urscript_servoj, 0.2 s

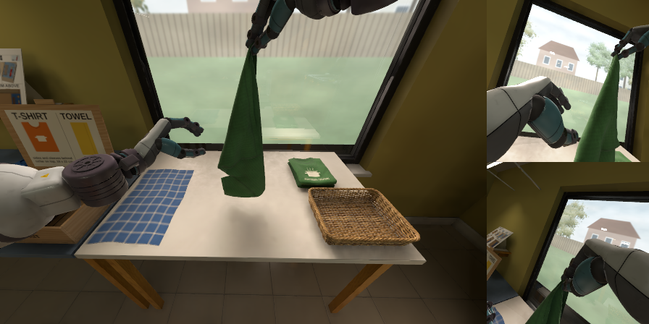R joints 7 142 38 114 23 -9 126, 741 -29 593, 45 50 -73, 69 32 65, 0, tips 21 48 154, 30 64 155, 7 62 155. L joints 104 74 -81 135 -9 -33 137, 680 140 349, 51 -75 -43, -79 -21 -58, 50, tips 22 -23 153, 30 -93 154, 6 -93 154. Torso joints 413. Base. Head 0 35. Camera 233 0 582, 82 0 -57, 0 -100 0
servoj([0.1246, 2.4827, 0.6563, 1.9946, 0.4065, -0.1556, 2.2027]) # right
rq_move(255) # right
set_thumb([0.021, 0.048, 0.154]) # right
set_index([0.030, 0.064, 0.155]) # right
set_middle([0.007, 0.062, 0.155]) # right
servoj([1.8203, 1.2958, -1.4218, 2.3637, -0.1644, -0.5758, 2.3873]) # left
rq_move(148) # left
set_thumb([0.022, -0.023, 0.153]) # left
set_index([0.030, -0.093, 0.154]) # left
set_middle([0.006, -0.093, 0.154]) # left
set_torso([0.413])
set_base([0.000, 0.000, 0.0000])
set_head([-0.0002, 0.6094])

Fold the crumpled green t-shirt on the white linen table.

servoj([0.2070, 2.4652, 0.5983, 2.0060, 0.4306, -0.1056, 2.1920]) # right
set_thumb([0.024, 0.078, 0.142]) # right
set_index([0.029, 0.043, 0.146]) # right
set_middle([0.007, 0.053, 0.150]) # right
servoj([1.8204, 1.2952, -1.4224, 2.3632, -0.1637, -0.5765, 2.3863]) # left
rq_move(147) # left
set_thumb([0.021, -0.022, 0.153]) # left
set_base([0.000, 0.000, 0.0001])
